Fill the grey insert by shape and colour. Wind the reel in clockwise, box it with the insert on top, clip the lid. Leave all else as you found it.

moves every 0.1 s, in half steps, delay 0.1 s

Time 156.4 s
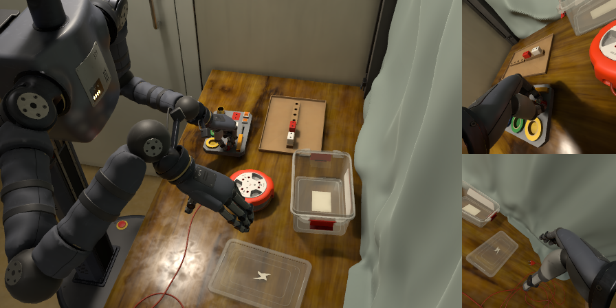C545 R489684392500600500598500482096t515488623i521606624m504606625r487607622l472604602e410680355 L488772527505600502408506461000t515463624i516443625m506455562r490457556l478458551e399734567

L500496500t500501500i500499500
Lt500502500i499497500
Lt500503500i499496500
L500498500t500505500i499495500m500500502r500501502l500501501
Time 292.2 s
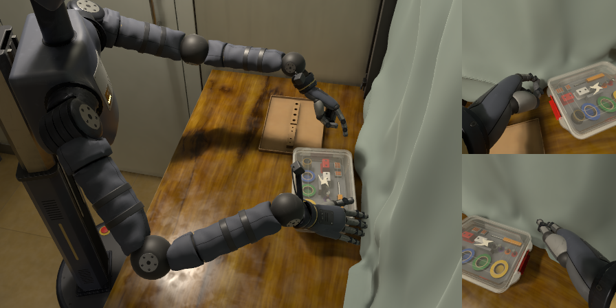C545 R553744430505588547599500490020t558599579i527638603m504631619r484629611l459618589e451720389 L562744512495588453400500510000t533422594i529390621m505460564r490463559l478462554e464703562

Rt478482513i501477514m501425443r506419447l518421474
Rt482489505i500485508r503460441l513446455
Rt490496500i500492504l507484461
Rt497498500m500500493l503500486
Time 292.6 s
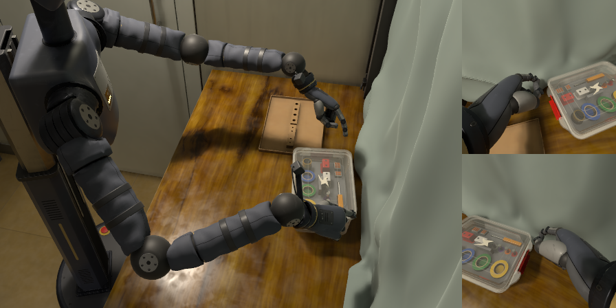C545 R553744430505588547599500490000t534581594i528612620m505539570r490537565l477536565e451720389 L562744512495588453400500510000t533422594i529390621m505460564r490463559l478462554e464703562

Rt500497501m500501495r500501497l501501495
R499500499503500500500l501500497 L499500501497498503500
R496498499507500504500 L496500502492498509500
R494500497513498506500t499499500r500500499l500500498 L496498502484496515500
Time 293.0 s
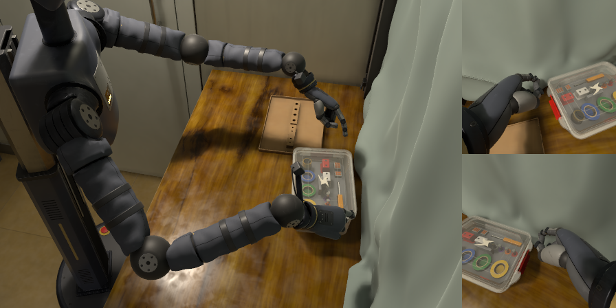C545 R553744430504588548599501490000t533579594i529610621m505540564r490538559l478537556e451720389 L562744512494588452400498509000t533422594i529390621m505460564r490463559l478462554e464702562

R493500496517498508500 L493496502480494519500
R488502495520498510500 L492498503477490522500
R488500495522498512500 L490498505476490524500
R488502495523498513500 L489498503476488524500
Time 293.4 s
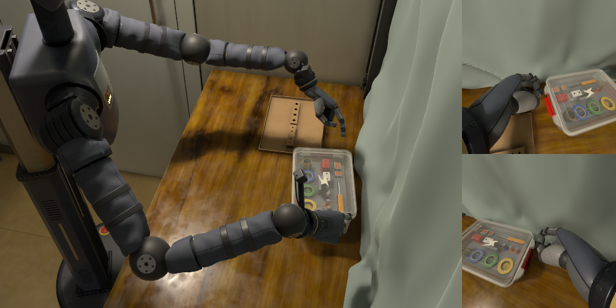C545 R551744429498580560599509492000t532578594i529610621m505540564r490538559l478537555e450720388 L560743512485577438401484505000t533422594i529390621m505460564r490463559l478462554e465701561

R488502495525500514500 L490496502474488523500
R487502494525500514500 L489500503474486523500
R487502494523500513500 L489498503476486521500
R487504496523502513500 L488500505477484522500
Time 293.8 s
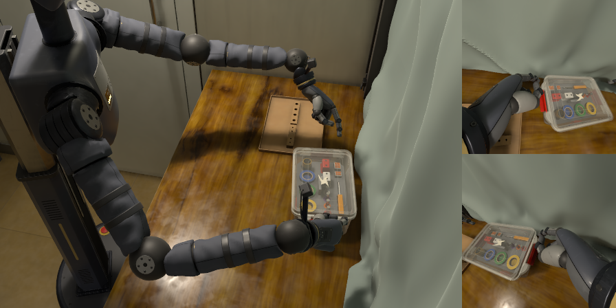C545 R548744429490567573598520495000t532578594i529610621m505540564r490538558l478537555e450721389 L557742512480560423405468500000t533422594i529390621m505460564r490463559l478462554e465701560

R487502496523502513500 L489500503476484521500
R486502495523502513500 L489500503476484521500
R486502495523504513500 L487498502476482521500
R487504496523504516500 L486500504477480520500
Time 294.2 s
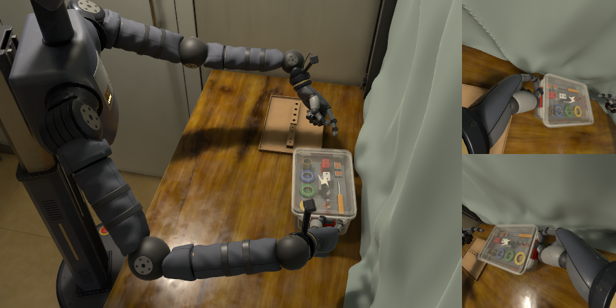C545 R545744428485552584595530498000t532578594i529610621m505540564r490538558l478537555e449722390 L555742512482542411412452496000t533422594i529390621m505460564r490463559l478462554e462705563

R487504496523504516500 L486500504477480520500
R486502498522506514500 L487500502477480520500
R484504497522506514500 L487498499478480518500
R486504495520506513500 L486498501478478518500
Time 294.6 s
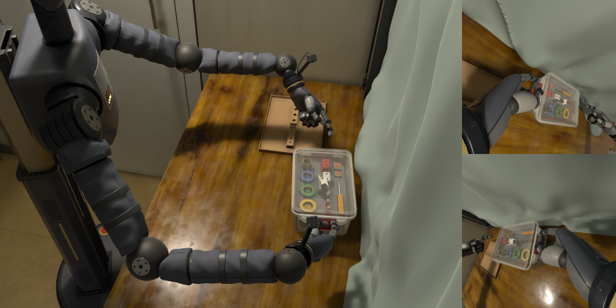C545 R542744428484535592591541500000t532578594i529610621m505540564r490538558l478537555e448724390 L552741512491524403421439492000t533422594i529390621m505460564r490463559l478462554e457713566

R487504496519506515500 L485498502480478519500
R487502499516506512500 L486500501481480518500e473528518
R490502499515506511500 L489502501484482515500e474522517
R491504498510504509500 L490502499486484512500
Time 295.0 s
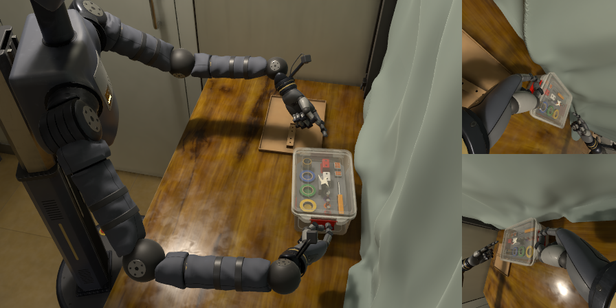C545 R539744427486520597587550502000t532578594i529610621m505540564r490538558l478537555e445726391 L550740512505509401432427490000t533422594i529390621m505460564r490463559l478462554e451720570

R494504497506502505500 L493502499490488508500
R496504499504502504500 L496502499494494503500
hold
R500500500500500500500
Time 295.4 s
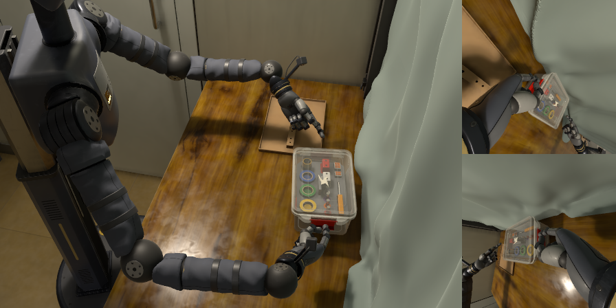C545 R538745427487515598584553503000t532578594i529610621m505540564r490538558l478537555e444727391 L549740512512503401437423490000t533422594i529390621m505460564r490463559l478462554e447723571

hold
L500500500
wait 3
L499500499
hold
hold
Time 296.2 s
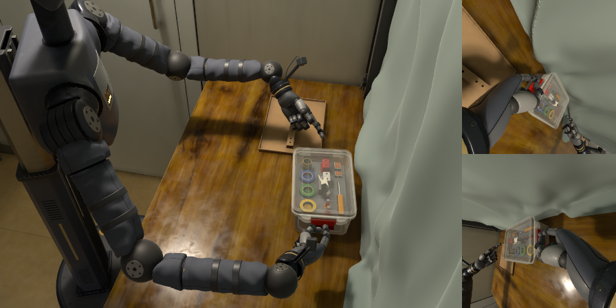C545 R538745427487515598585553503000t532578594i529610621m505540564r490538558l478537555e444727391 L549740512512503401436424490000t533422594i529390621m505460564r490463559l478462554e447724571

R500502500 L500504500
R500520500 L500520500
R500540500 L501540499
R500560506 L500560494
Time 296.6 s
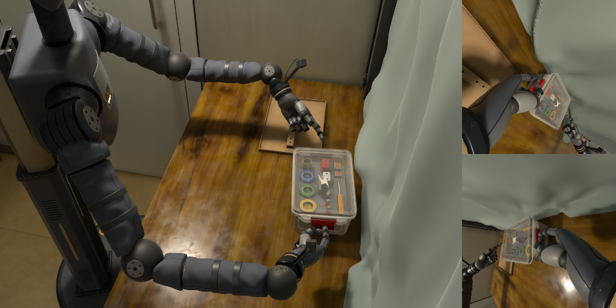C545 R538748427487515598585553503000t532578594i529610621m505540564r490538558l478537555e444728392 L549744512512503401436424490000t533422594i529390621m505460564r490463559l478462554e447724571

R502570510 L498570490
R502562518 L496564480
R503548527 L497550473
R502528534 L497528468
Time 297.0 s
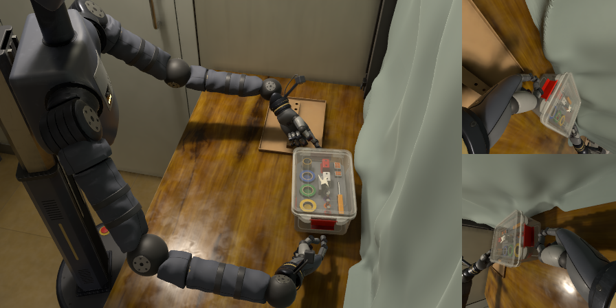C545 R538761430487514598585553503000t532578594i529610621m505540564r490538558l478537555e446730397 L548757509512503401436424490000t533422594i529390621m505460564r490463559l478462554e447726565

R502512534 L497510468
R503502532 L496502469
R503498530 L496498472
R502488518 L498490482
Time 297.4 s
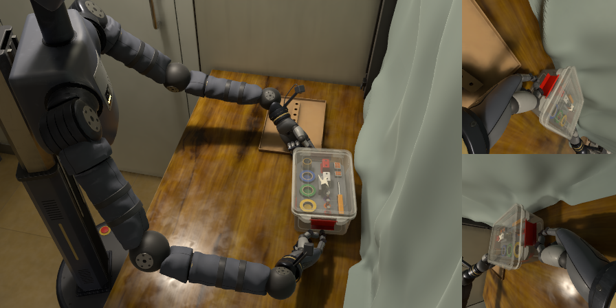C545 R539764437487515598585553503000t532578594i529610621m505540564r490538558l478537555e446732400 L548760502512503401436424490000t533422594i529390621m505460564r490463559l478462554e447727560

R499482507 L500482494
R497482494 L499482504
R498488487 L501488511t500501501
R499490483 L501492514
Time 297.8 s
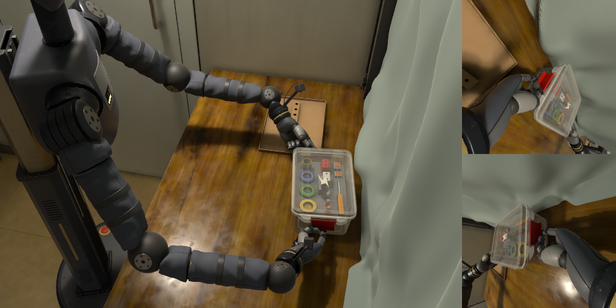C545 R539761438487515598584553503000t532578594i528611621m505540564r490538558l478537555e445733400 L548757501512503401436424490000t533422594i529390621m505460564r490463559l478462554e447727561

R498492485 L501494517
R498494487i501498500 L501494517
R498496487 L501496514
R500506492i502498501 L502508507
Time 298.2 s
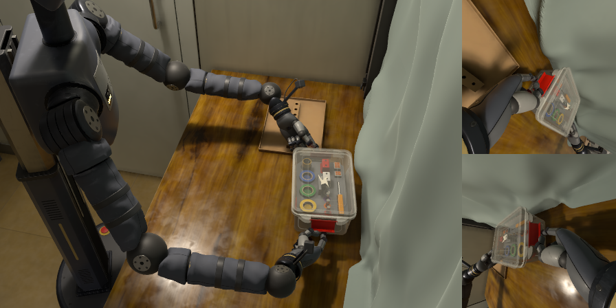C545 R539760435487515598585553503000t532578594i528611621m505540564r490538558l478537555e445732399 L548755504512503401436424490000t533422594i529390621m505460564r490463559l478462554e447727562

R500516503i502498501 L499518499
R501516517i501499501 L498516485
R503508524i499500500 L497508476
R502496518i499501500 L498496482
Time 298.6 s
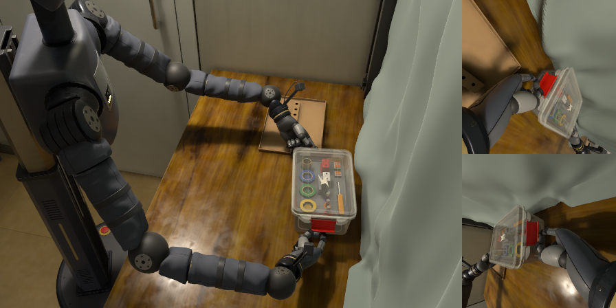C545 R539762436487515598585553503000t532578594i530609622m505540564r490538558l478537555e446732400 L548758503512503401436424490000t533422594i529390621m505460564r490463559l478462554e447727561

R499486507 L498486493
R497486494 L500486506
R498488487 L501488511
R499488486i501500500 L502488515
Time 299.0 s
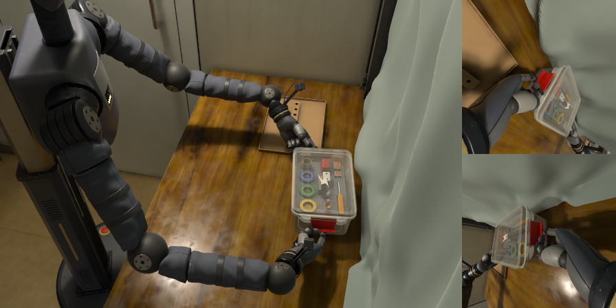C545 R539760437487515598584553503000t532578594i528611621m505540564r490538558l478537555e445732400 L548756502512503401436424490000t533422594i529390621m505460564r490463559l478462554e447727561

R498486487 L502486515
R498484487 L501484514
R498482490i502499500 L499482513
R498488493 L499486507i501503501
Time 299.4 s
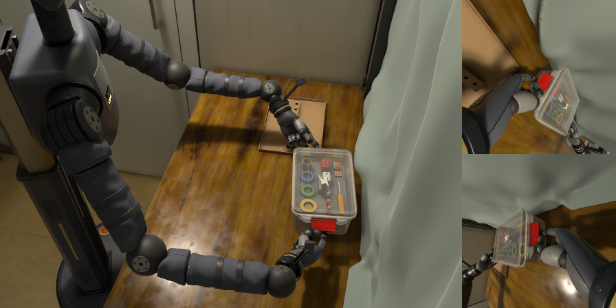C545 R539758434487515598584554503000t532578594i528612621m505540564r490538558l478537555e445731398 L548754505512504401437423489000t533422594i528387620m505460564r490463559l478462554e447727563

R499496499i502498500 Li502505502
Ri501498500
Li502506503
Ri500499500 L500498497i501507503
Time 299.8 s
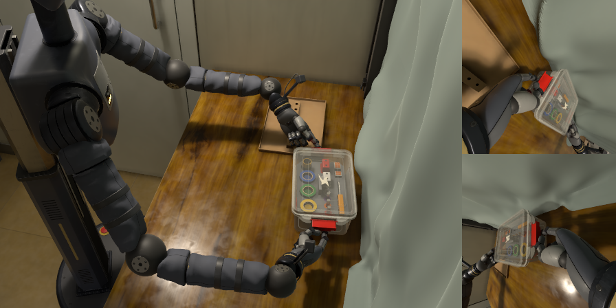C545 R539756433487515598585553503000t532578594i530609621m505540564r490538558l478537555e445731397 L548753506512504401437423489000t533422594i529386620m505460564r490463559l478462554e446727564

Li501507503
R499500499i499500500 Li501505502
Ri499501500 L499504499i501504501
L498516496i500505501
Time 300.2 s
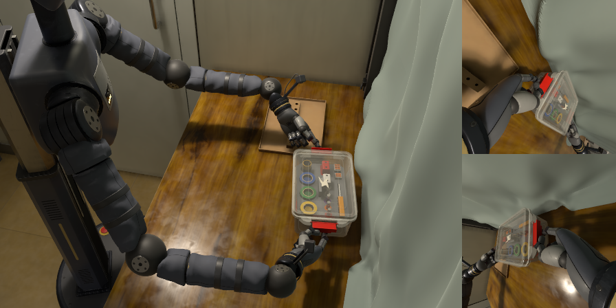C545 R539756433487515598585553503000t532578594i529609621m505540564r490538558l478537555e445731397 L548753506512504401437423489000t533422594i529390622m505460564r490463559l478462554e447726564

L498524496i500503501
L498526493i499503500
L499522489i499498499
L498512479i499497499
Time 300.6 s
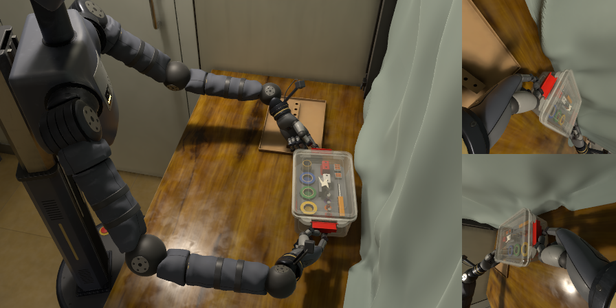C545 R539756433487515598585553503000t532578594i529610621m505540564r490538558l478537555e445731397 L548757504512503401436424490000t533422594i529394622m505460564r490463559l478462554e447727562

L498500479i500496499
L498488485e500498506
Rt500499502 L498484496t500502503
L500488508
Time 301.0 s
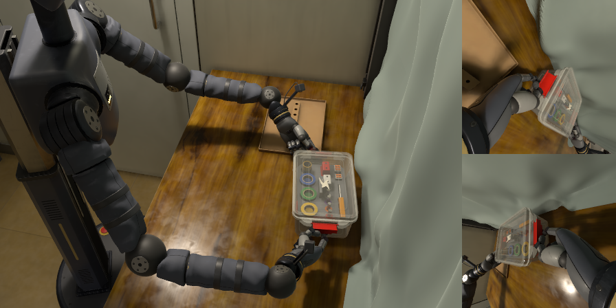C545 R539756433487515598585553503000t532579593i529610621m505540564r490538558l478537555e445731397 L548757501512503401436424489000t532421592i529390621m505460564r490463559l478462554e447727561

L501488511t501502503
Rt501499502 L501488514t501502503
L502488515t500500501
Rt501498503 L502484515
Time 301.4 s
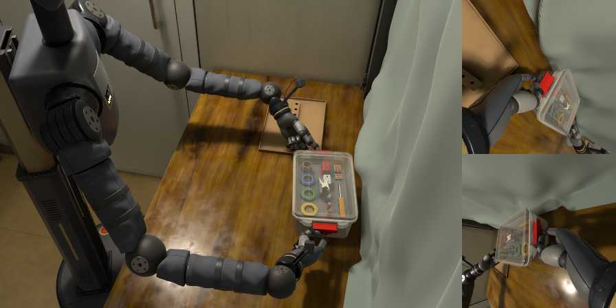C545 R539756433487515598585553503000t533579593i529610621m505540564r490538558l478537555e444731397 L548755504512504401436424490000t533423595i529390621m505460564r490463559l478462554e447727563

L501486511t500499499
Rt500498503
Lt500500499
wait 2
R499490499 L500490506
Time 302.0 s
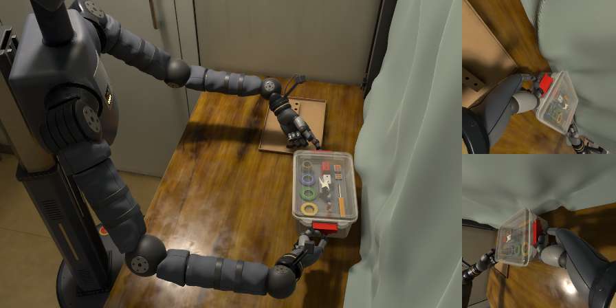C545 R539756433487515598585553503000t533578594i529610621m505540564r490538558l478537555e444731397 L548752505512503401436424490000t533422594i529390621m505460564r490463559l478462554e447726565

R498480496 L500480508
R500476494t499499502 L500476508
R498476496t499501499 L499476504
R500476500t500501498 L500476497
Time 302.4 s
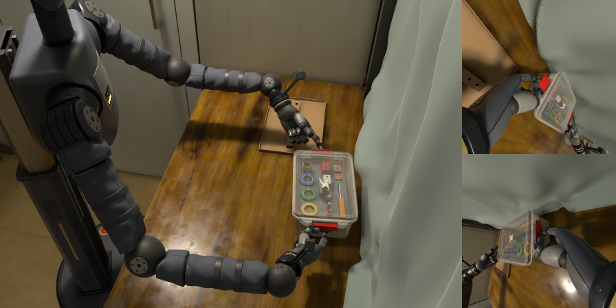C545 R538753432487515598585553503000t533577596i529610621m505540564r490538558l478537555e444730396 L548749507512503401436423490000t533422594i529390621m505460564r490463559l478462554e447726567

R500478506 L500478492
R501480511i501499501 L498482487
R501484517i503498501 L496488486
R502488521i503496502 L496494483i499501501
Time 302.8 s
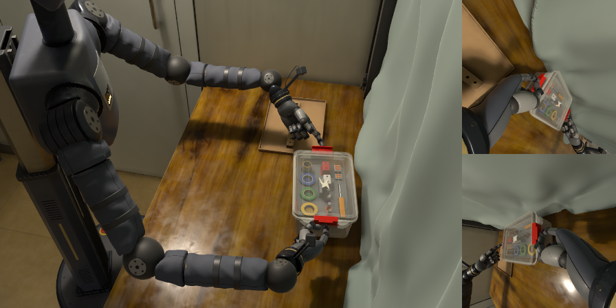C545 R539749432488515598584554502000t533578594i526613620m505540564r490538558l478537555e444730395 L548744506513504401436424489000t533422594i529389621m505460564r490463559l478462554e447725568

R501494523e501498501 L498498479
R500496524i504493503 L496500475i497505502
R500496524i504492504 L494502473
R500496524i507491504 L493504475i495509504
